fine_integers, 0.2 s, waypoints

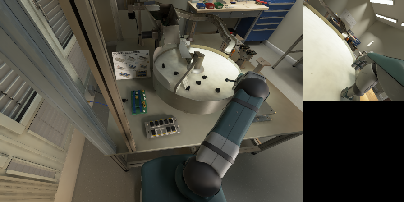R 647 -540 259, 24 -22 -95, 68 -65 33, 71, tips 14 3 124, 24 89 125, 7 89 125. Base. Camera 13 168 919, 62 -5 -78, -8 -100 0
64667,-53953,25901,26026,11112,1895,7055,1384,329,12445,2361,8865,12503,673,8904,12506,0,0,0

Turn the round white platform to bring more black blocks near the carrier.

67881,-57758,25002,25884,11013,2012,7184,1762,232,12463,2358,8882,12502,666,8954,12478,-1,0,-1
